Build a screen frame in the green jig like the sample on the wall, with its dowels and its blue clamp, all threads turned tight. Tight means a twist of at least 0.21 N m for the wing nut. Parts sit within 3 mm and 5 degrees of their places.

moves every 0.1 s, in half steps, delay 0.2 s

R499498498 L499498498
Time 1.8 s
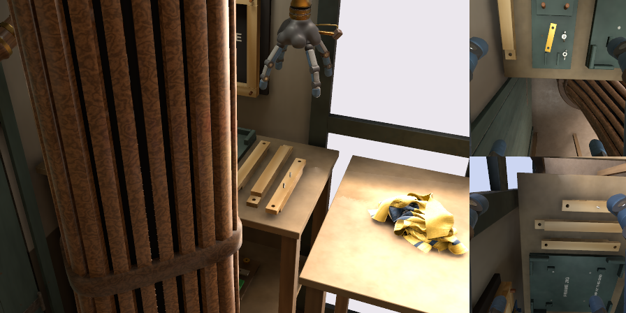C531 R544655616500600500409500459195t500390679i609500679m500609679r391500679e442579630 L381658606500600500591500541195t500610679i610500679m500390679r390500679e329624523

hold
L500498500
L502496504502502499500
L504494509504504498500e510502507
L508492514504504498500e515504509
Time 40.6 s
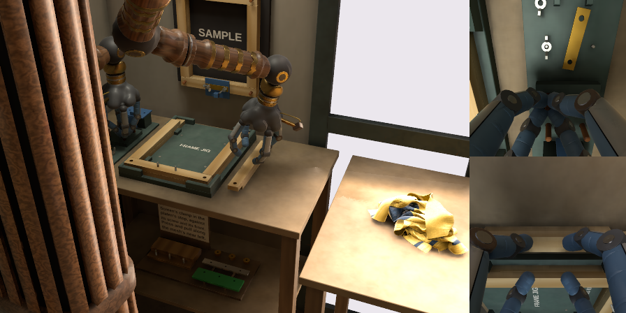C531 R510706597476597510410482461062t500459679i540500679m500541678r459500679e443596545 L406710637500600500407500462003t500511678i511500678m500488679r489500678e352636547

Lt498478485e537508485
L501498497t498478485e534506489
Lt498478485e531504490
Lt498478485e525504493
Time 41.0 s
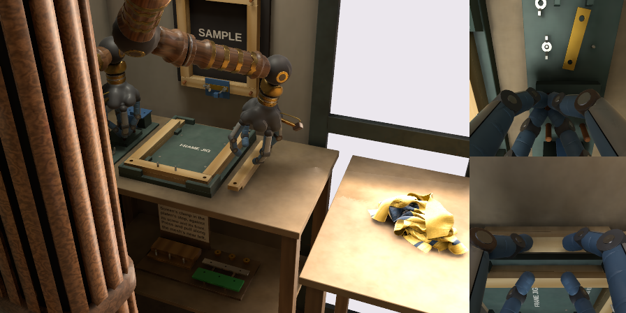C531 R510706597476597510410482461062t500459679i540500679m500541678r459500679e443596545 L406710637500600500407500462003t500511678i511500678m500488679r489500678e359638543

Lt498478485e520502495
Lt498478485i468498475e518502496
Lt498478485
Lt498478485e513502499
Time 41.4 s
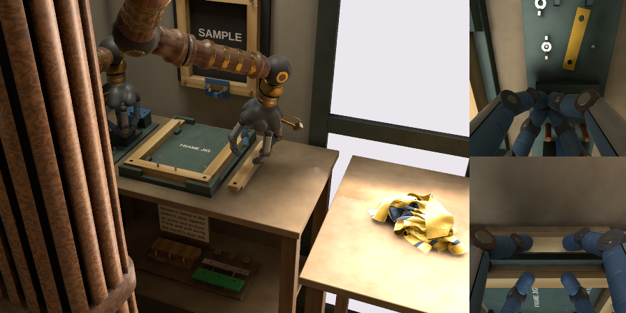C531 R510706597476597510410482461062t500459679i540500679m500541678r459500679e443596545 L406710637500600500408500462003t500511678i511500678m500488679r489500678e366639540

Lt498478485
Lt498478485e512500501
Lt498478485
Lt498478485e509500500
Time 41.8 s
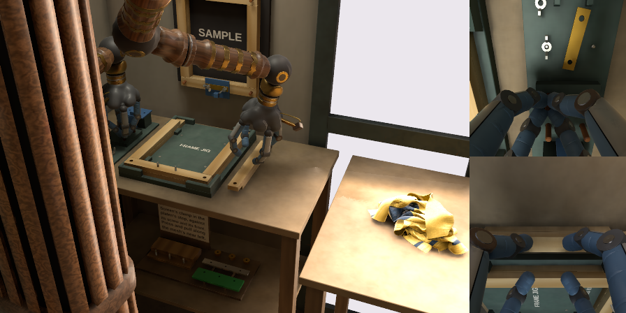C531 R510706597476597510410482461062t500459679i540500679m500541678r459500679e443596545 L406710637500600500408500462003t500511678i511500678m500488679r489500678e369639539

Lt498478485
Lt498479485e510498502
Lt498478485
Lt498479486
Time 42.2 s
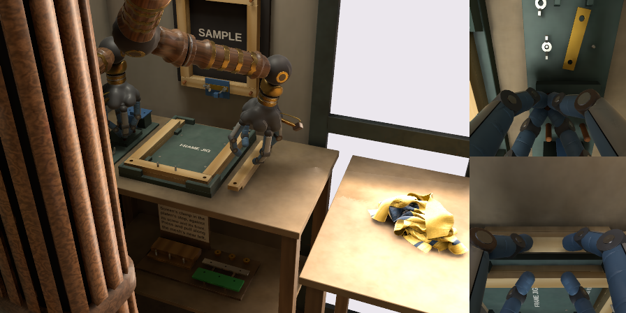C531 R510706597476597510410482461062t500459679i540500679m500541678r459500679e443596545 L406710637500600500407500462003t500511678i511500678m500488679r489500678e371640538

Lt498479486e508500503
Lt498479486
Lt498479486
Lt498479486
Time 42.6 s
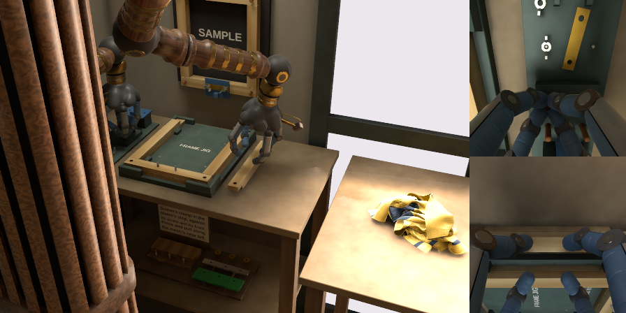C531 R510706597476597510410482461062t500459679i540500679m500541678r459500679e443596545 L406710637500600500407500462003t500511678i511500678m500488679r489500678e373640537

Lt498479486e510500502
Lt498479486
Lt498479486i468499476
Lt498479486
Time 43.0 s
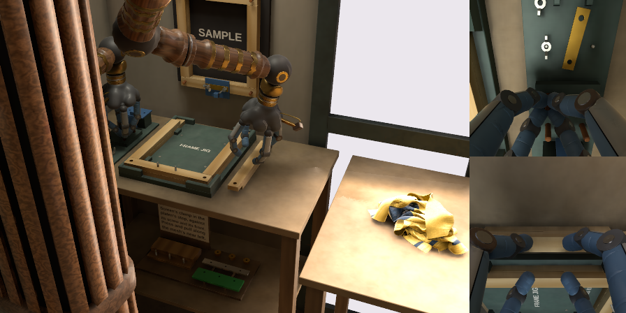C531 R510706597476597510410482461062t500459679i540500679m500541678r459500679e443596545 L406710637500600500407500462003t500511678i511500678m500488679r489500678e374640537

Lt498479486
Lt498479486
Lt498479486
Lt498479486
Lt498479486
L501492497t498479486
L501482497t498479486
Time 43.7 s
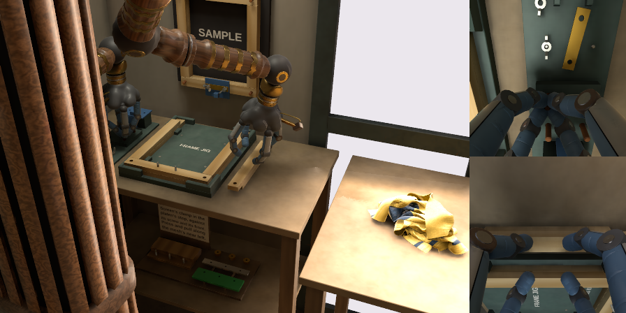C531 R510706597476597510410482461062t500459679i540500679m500541678r459500679e443596545 L406710637500600500407500462003t500511678i511500678m500488679r489500678e375640537

L501464497t498479486
L500446496t498479486m500535473
L501438497t498479486
L501442497t498479486
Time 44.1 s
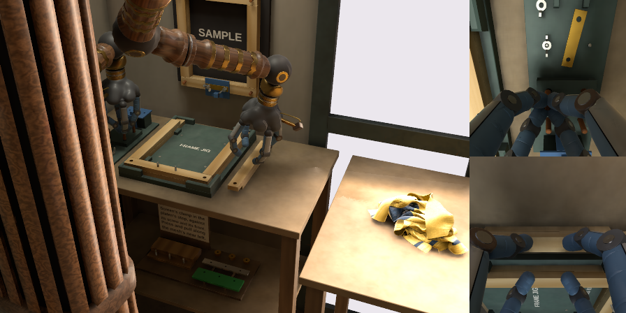C531 R510706597476597510410482461062t500459679i540500679m500541678r459500679e443596545 L406703637500600500407500462003t500511678i511500678m500488679r489500678e375640537

L501458497t498479486
L501476497t498479486m499535473
Lt498479486
Lt498479486
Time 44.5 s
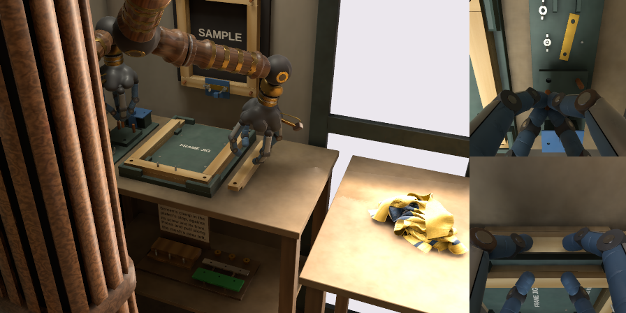C531 R510706597476597510410482461062t500459679i540500679m500541678r459500679e443596545 L406694637500600500407500462003t500511678i511500678m500488679r489500678e375640538

Lt498479486
Lt498479486
Lt498479486
Lt498479486
L504498494t498479486
L510498489t498479486
L515500484t498479486
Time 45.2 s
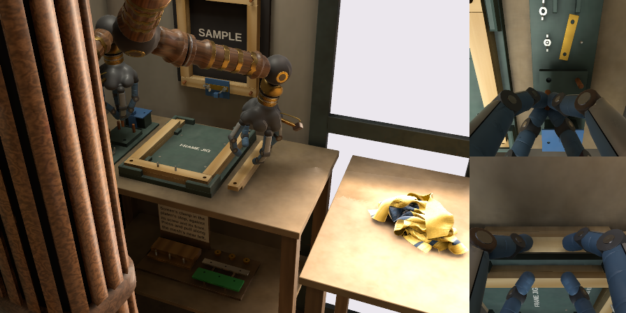C531 R510706597476597510410482461062t500459679i540500679m500541678r459500679e443596545 L406694637500600500407500462003t500511678i511500678m500488679r489500678e375640538

L519502478499500498500t498479486
L521502473t498479486
L523502470499500498500t498479486
L524502467t498479486
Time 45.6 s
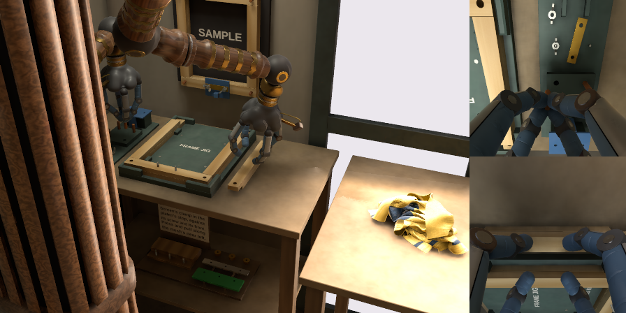C531 R510706597476597510410482461062t500459679i540500679m500541678r459500679e443596545 L409695633501600499407501462003t500511678i511500678m500488679r489500678e375640536

L525504464499500498500t498479486
L526504460498500496500t498479486
L526504455t498479486
L523504454t498479486
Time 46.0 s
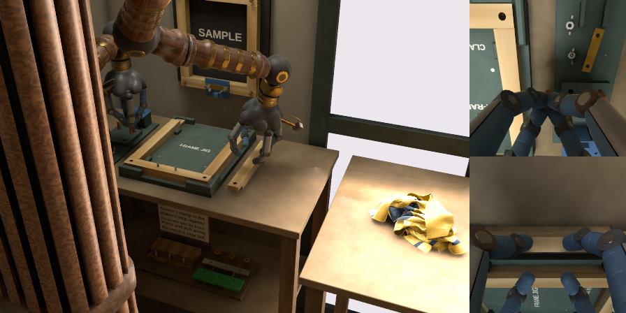C531 R510706597476597510410482461062t500459679i540500679m500541678r459500679e443596545 L415696625503600499407502462003t500511678i511500678m500488679r489500678e376641530

L520504453t498479486e488502475
L517504450499500498500t498479486e483502477
L518504443t498479486e476500471
L515506436t498479486e473500466
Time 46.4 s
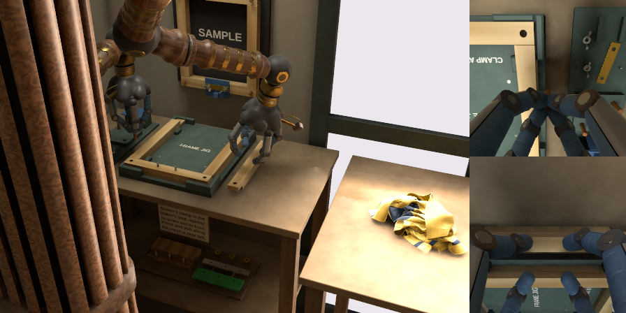C531 R510706597476597510410482461062t500459679i540500679m500541678r459500679e443596545 L419697618503600499407502462003t500511678i511500678m500488679r489500678e375641525

L510506436498500501500t498479486e472500467
L506502445t498479486e473500475
L501500458501500502500t498479486e478498481
L499502465t498479486e480498485
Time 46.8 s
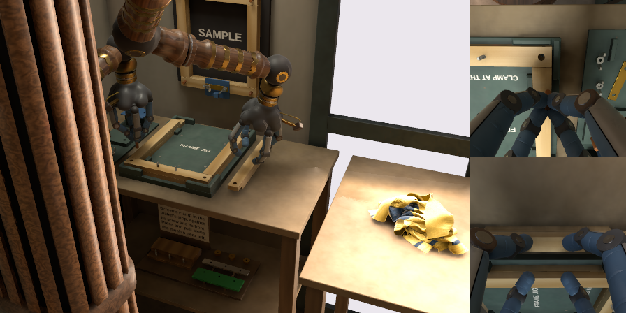C531 R510706597476597510410482461062t500459679i540500679m500541678r459500679e443596545 L422698607503600498408502462003t500511678i511500678m500488679r489500678e370641518

L497500469501500502500t498479486m500535473e480498489
L496498471t498479486e479498492
L495498474501500502500t498479486e480498494
L494498477t498479486e482498495
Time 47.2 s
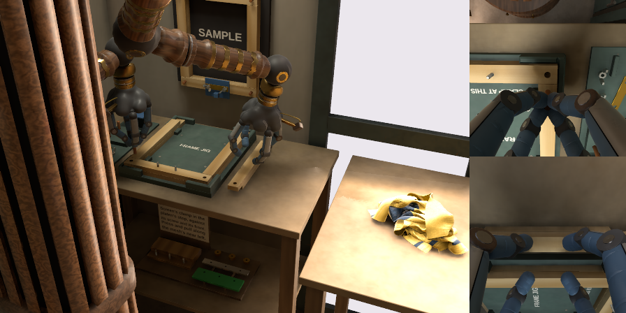C531 R510706597476597510410482461062t500459679i540500679m500541678r459500679e443596545 L421698599502600499407501462003t500511678i511500678m500488679r489500678e365641513

L494498481501500502500t498479486e486498498
L495498485t498479486e487498500
L497496488501500502500t498479486e489500501
L498496490t498479486e494500501
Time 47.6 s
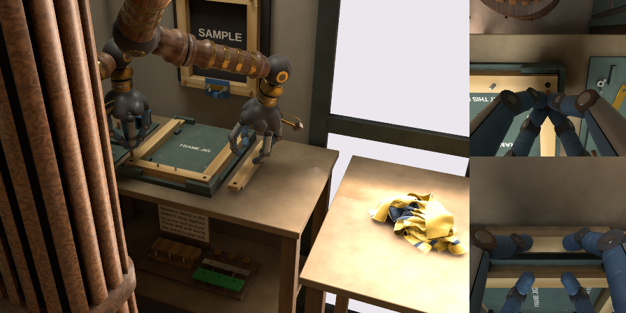C531 R510706597476597510410482461062t500459679i540500679m500541678r459500679e443596545 L419698595501600499408500462003t500511678i511500678m500488679r489500678e360640511

Lt498479486
L500498496t498479486r535499472
Lt498479486
Lt498479486
Lt498479486
Lt498479486r535500473
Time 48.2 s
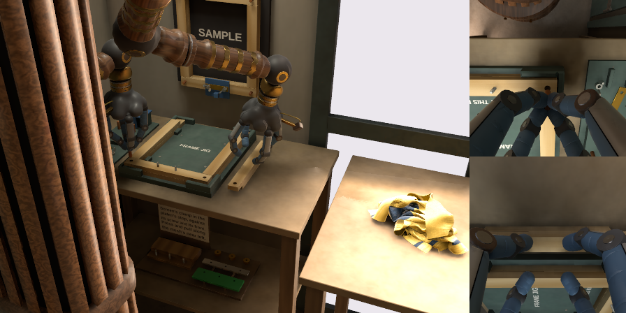C531 R510706597476597510410482461062t500459679i540500679m500541678r459500679e443596545 L419697594500600499408500462003t500511678i511500678m500488679r489500678e357640511

L499500498t498479486
L501504497t498479486
L501506497t498479486
L501508497t498479486
L501510497t498479486
L501512497t498479486
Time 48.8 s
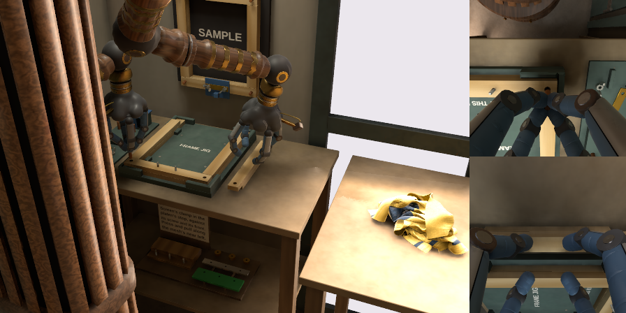C531 R510706597476597510410482461062t500459679i540500679m500541678r459500679e443596545 L419699594500600499408500462003t500511678i511500678m500488679r489500678e357640511

L501512497t498479486
L501512497t498479486
L498514496t498479486m499535473
L498516495t498479486
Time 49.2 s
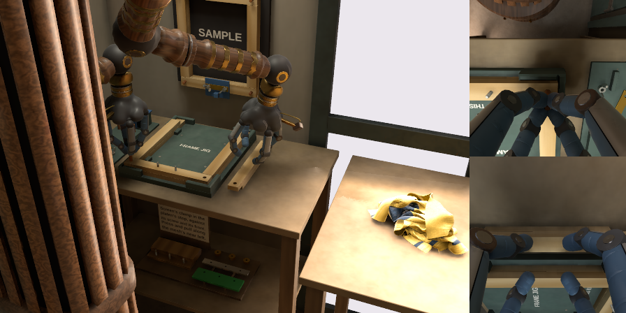C531 R510706597476597510410482461062t500459679i540500679m500541678r459500679e443596545 L419701594500600499408500462003t500511678i511500678m500488679r489500678e357640511

L498516495t498479486
Lt498479486
Lt500477484i467500475m500534474r534500474
hold
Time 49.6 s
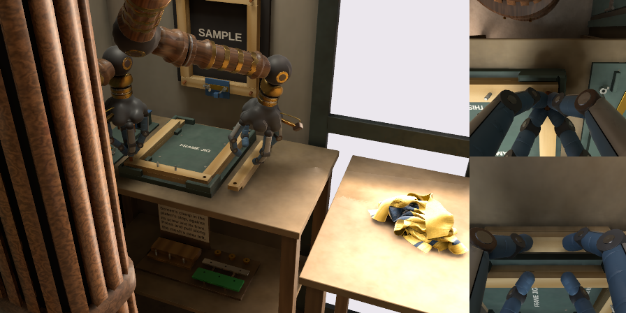C531 R510706597476597510410482461062t500459679i540500679m500541678r459500679e443596545 L419702594501600500408500462003t500511678i511500678m500488678r489500678e357640510

hold
L498506496t500485491i477500485m500524485r523500485
L498500496t500496498i494500497m500506497r506500497
R499498498 L498494496501500502500t500501500i501500500m500499500r499500500
L498488496t500501500i501500500r499500500
L498482496t500502499i501500499m500499499r499500499
L500480496t500502499i501500499m500499499r498500499
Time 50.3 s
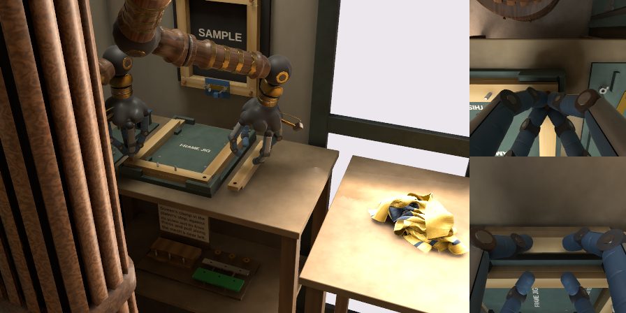C531 R510706597476597510410482462062t500459679i540500679m500541678r459500679e443596545 L419702594500600500408500462006t500512679i513500679m500486679r487500679e357640510

L501486497t500505500i504500499m500496499r495500499
Li505500500m500495499r495500500
Lt500504501m500496500
Lt500498501i498500501m500502501r501500501
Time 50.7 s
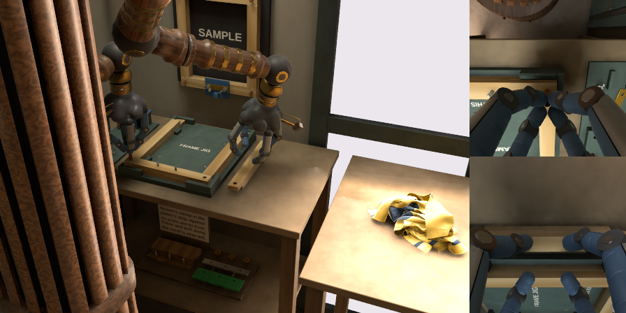C531 R510706597476597510410482461062t500459679i540500679m500541678r459500679e443596545 L419699594500600500408500462011t500515678i515500678m500485678r485500678e357640510

Lt500496501r503500501
Lt500495500i496500500m500504500r504500500
Lt500494500i495500500m500506500r505500500
Lt500494500i495500500m500506500r505500500
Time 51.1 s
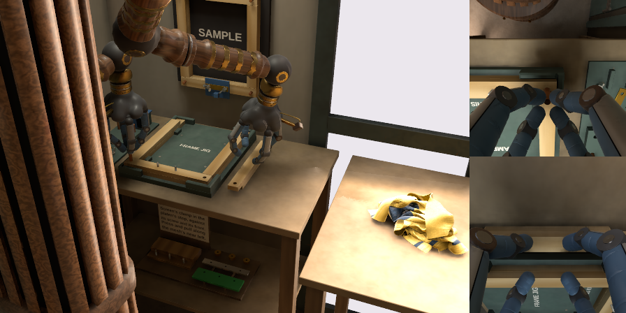C531 R510706597476597510410482461062t500459679i540500679m500541678r459500679e443596545 L419699594500600500408500462014t500516679i517500679m500483679r483500679e357640510

Lt500494500i495500500m500506500r505500500
Lt500494499i494500499m500507499r506500499
Li493500499m500507499r507501499
Lt500494497i494500497m500507497r506501497
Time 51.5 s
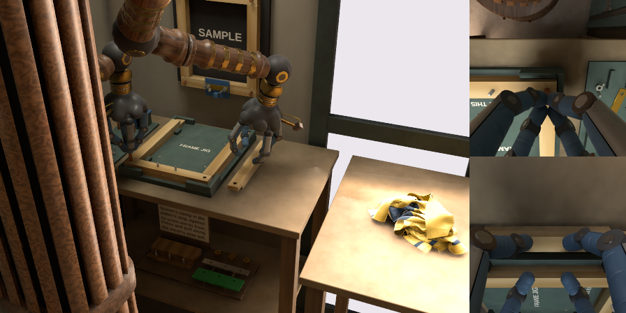C531 R510706597476597510410482461062t500459679i540500679m500541678r459500679e443596545 L419699594500600500408500462003t500510680i513500680m500488680r487499680e357640510

Lt500492496i491500495m500509495r508501495
Lm500509495r509500495
L501502497
L501508497t500494496r508500496
L500520496t500491495i488501494m500512493r512501494
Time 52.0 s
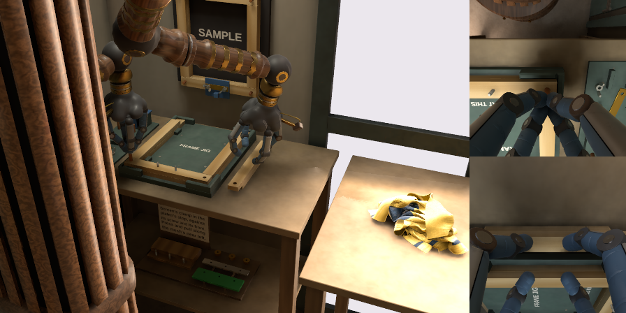C531 R510706597476597510410482461062t500459679i540500679m500541678r459500679e443596545 L419699594500600500408500462000t500509680i512500680m500489681r488499680e357640510

L498532496r510501495
L498544496t500491496
L498552496
L498546496
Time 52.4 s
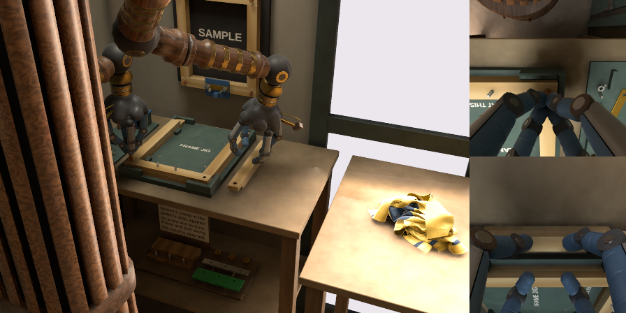C531 R510706597476597510410482461062t500459679i540500679m500541678r459500679e443596545 L419701594500600501408500462000t500509680i512499680m500490680r490499679e357639510

L498538495
L498528495
L498528495
hold
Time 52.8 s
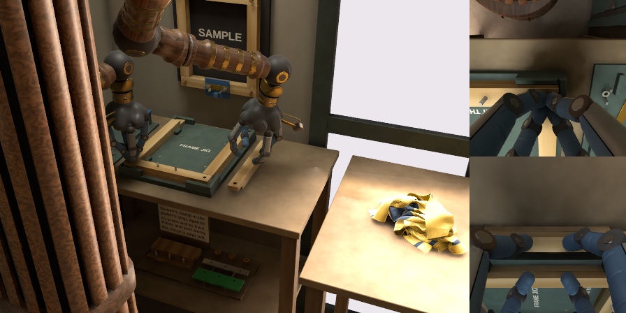C531 R510706597476597510410482461062t500459679i540500679m500541678r459500679e443596545 L419706594500600500408500462000t500509680i512499681m500489680r490499679e357639510

hold
R500506500
R501514502
R501528502
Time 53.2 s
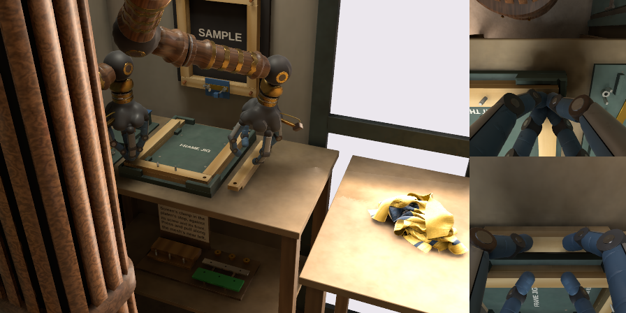C531 R510706597476597510410482461062t500459679i540500679m500541678r459500679e443596545 L419706594500600501408500462000t500509680i511499680m500490680r491499679e357640510

R501540502
R502540499
R502532499t500503500i497500500m500498501r503500500
R499522498t500509500i492500500m500493501r509500500
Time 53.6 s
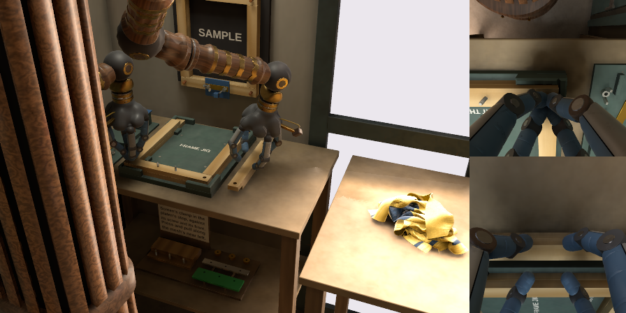C531 R510712597476597510410481461062t500459679i540500679m500541678r459500679e446598545 L419706594500600501408500462000t500509680i511499680m500489680r491499679e357640510

R499514498t500505500i496500500m500495500r504500500
R500506500t500504499i494500498m500494498r506500498
Rt500504497i492500496m500492495r509499495
Rm501492496
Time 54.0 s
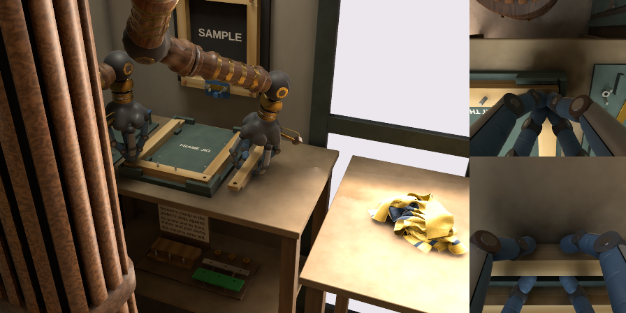C531 R510718597476597510410482461053t500465679i536500679m500537680r463501680e448600544 L419706594500600501408500462000t500509680i511499680m500490680r491499679e357640510

Ri494501498m501494498r507498497
Ri495502498m502496499
hold
Ri495503498r505496498
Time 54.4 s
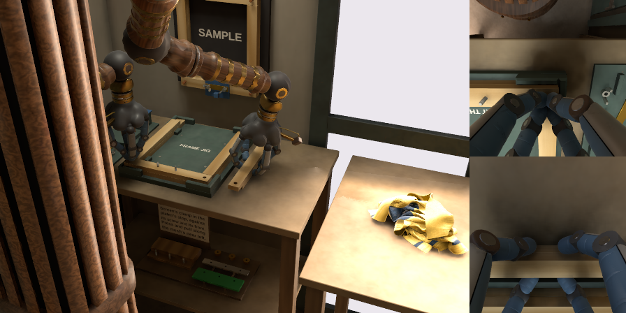C531 R510718597476597510410482462049t500465678i534499677m499534677r466502677e448600544 L419706594500600501408500462000t500509680i511499680m500490680r491499679e357640510

hold
R498500501
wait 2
Ri495503498m503497498r505495498
R500496500 L498522495
R500490500 L498514495
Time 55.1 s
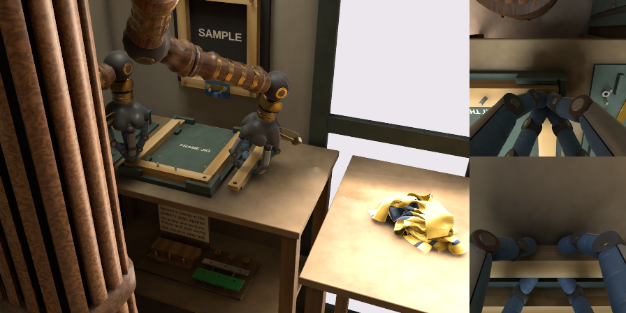C531 R510718597476597510410482461049t500465678i534499677m499534677r466501677e448600544 L419706594500600501408500462000t500509680i511499680m500490680r491499679e357640510

R501472497e488496499 L498500495
R501446497t500505498i495504498m504497499r505495498 L498484495
R499428498 L498478501t500495497i494501497m500506497r505501497
R498420496 L497484512t500500499i498500499m500501500r501501500
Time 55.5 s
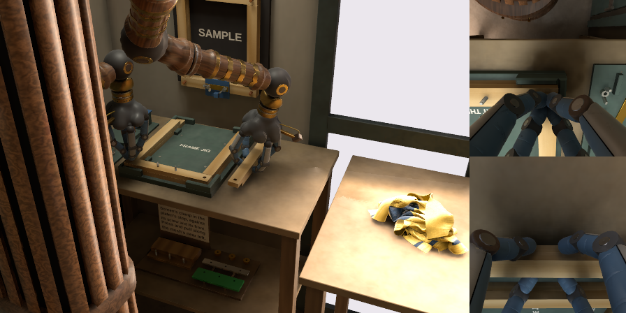C531 R511714597476597510409482462050t500465678i534499677m499534677r466501677e447600544 L419705594500600500408500462000t500509681i511499680m500490680r491499679e357640510

R499420498 L496494535t500504498i503500498m500496499r496501499
R499422503498502501500 L492498565t500510499i507500498m500491498r491501499
R494428511496510500500e478466514 L491498586t500512499i509500498m500489498r489501498
R486436522495520498500e475464513 L490498595t500508500m500492500r492500500
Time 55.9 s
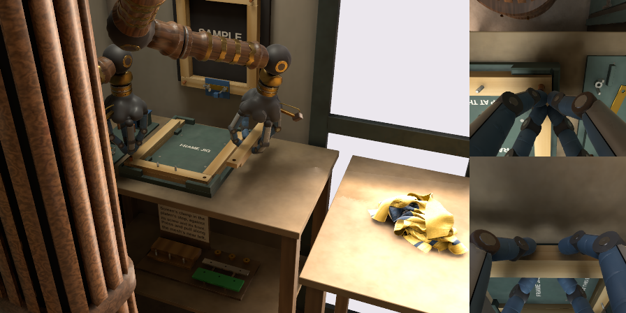C531 R510696598477597511409482462050t500465678i534499677m499535677r466501677e440593546 L418702600500600500408500462006t500513680i514500680m501487680r488499680e359640512

R477454532495528498500i494504498m505497500e475462513 L488500595t500503499
R473474537495532498500 L486498594
R473490537495534498500 L488498594503502501500r499500500
R473496537494536496500 L488498595
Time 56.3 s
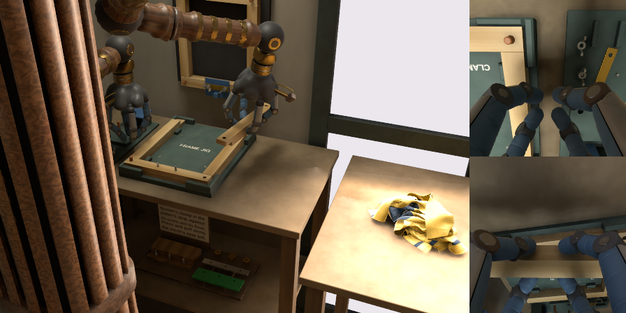C531 R506685604480597511404482478050t500465678i534499678m499535678r466501677e433585549 L415702621500600499407500462024t500522679i522500679m500479679r479500679e371641524

R473500537494534496500 L488498594
R472498539497534497500 L490496588
R474498538497534497500 L491496568
R473498537497534497500 L496498539
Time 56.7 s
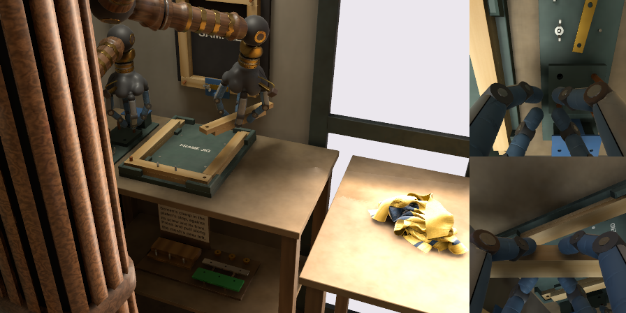C531 R500684612485598511401484506050t500465678i534499678m499535678r466501677e429578551 L412702642500600499407500463024t500522679i522500679m500478679r478500679e383639540

R473498537499536498500 L499498516
R471496537501536497500
R473496537498534496500e496492502 L501498497
R473498537499534498500
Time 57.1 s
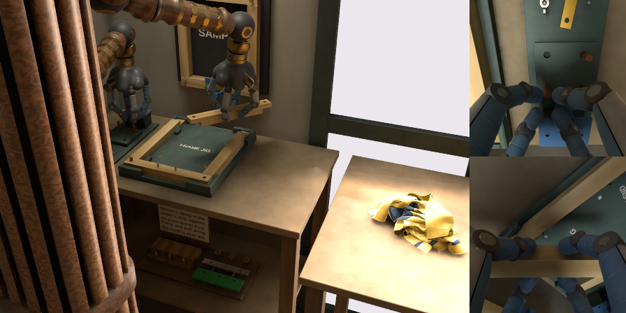C531 R494684622490599513406486533050t500465678i534499678m499535678r466501677e427573552 L411702651500600500407500463024t500522679i522500679m500478679r478500679e388636549

R474500538499536498500
R474498538501536497500 L501498497
R473498537501534497500
R473498537502534499500
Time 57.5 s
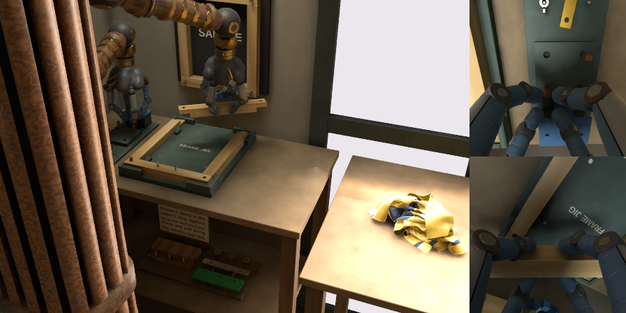C531 R488684631496599513418489557050t500465678i534499678m499535678r466501677e426571552 L411702651500600500407500463024t500522679i522500679m500478679r478500679e388636548

R473496537502536499500
R473496537504536498500m505496498
R474498538504534498500
R473498537504534498500
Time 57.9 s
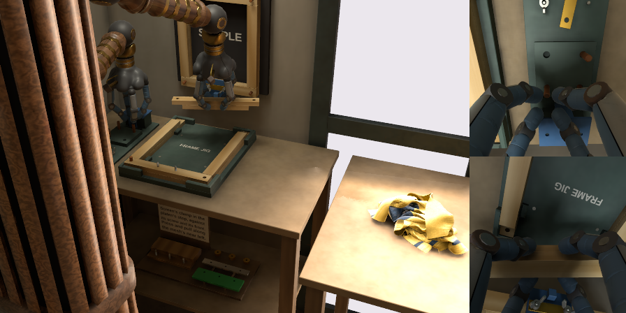C531 R482684640501599514436489576050t500465678i534499678m499535678r466501677e426569553 L411702651500600500407500463024t500522679i522500679m500478679r478500679e388636548

R477502532504532498500
R481512526502526499500
R488530517502516499500
R495552504503506501500
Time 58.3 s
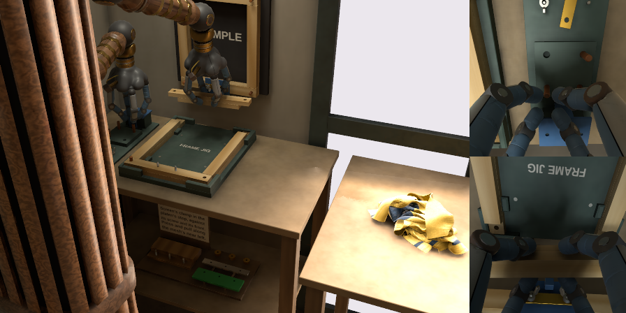C531 R477685648506599515457489590050t500465678i534499678m499535678r466501677e427569554 L411702651500600500407500463024t500522679i522500679m500478679r478500679e388636548

R501566497503502501500
R500568496
R500554496
R500532496
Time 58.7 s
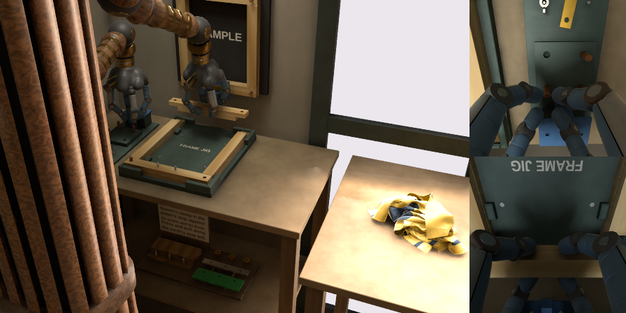C531 R476697650507599515462488592050t500465678i534499678m499535678r466501677e434576554 L411702651500600500407500463024t500522679i522500679m500478679r478500679e388636548

R501514497
hold
R500496496
hold
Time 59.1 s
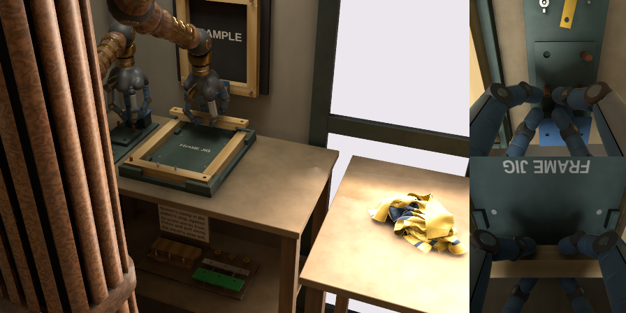C531 R476705650507599516462488592050t500465678i534499678m499535678r466501677e439581554 L411702651500600500407500463024t500522679i522500679m500478679r478500679e388636548

hold
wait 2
R502496495
R504494494
hold
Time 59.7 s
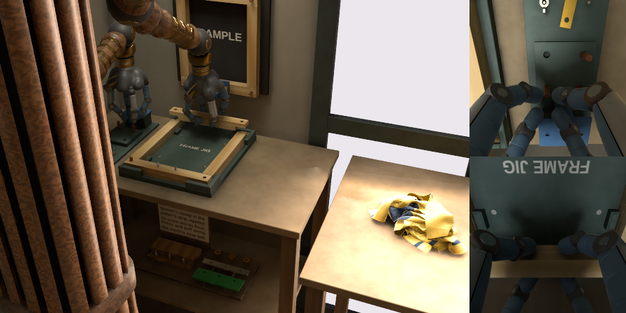C531 R476704650507598516462488592050t500465678i534499678m499535678r466501677e439581554 L411702651500600500407500463024t500522679i522500679m500478679r478500679e388636548

hold
hold
R499500498501500502500
R500504500503500503500 L501502497
R502506499503500503500 L501512497
